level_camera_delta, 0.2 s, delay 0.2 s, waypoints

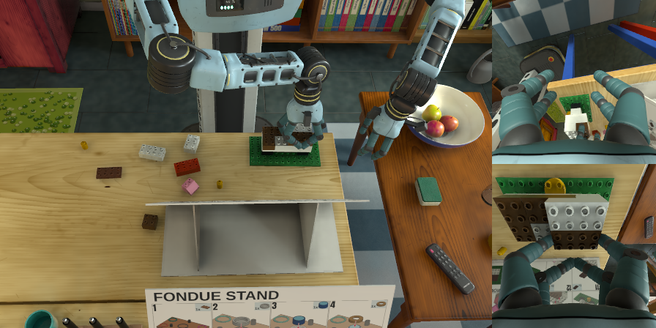R 170 907 687, 1 98 -20, 100 -1 2, 56, tips 18 -33 130, 19 39 131, -19 5 124, -19 -5 124. L 351 921 697, -20 98 4, -20 0 -98, 55, tips 18 35 131, 19 -36 131, -19 -36 131, -19 35 131. Base. Camera 1001, 3 83 56, 100 -4 0

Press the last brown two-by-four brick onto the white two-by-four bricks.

R501500500499499501507t500495500i500505500m500504500r500496500 L500500499500499500501t500500500i500500500r500500500 B500500500
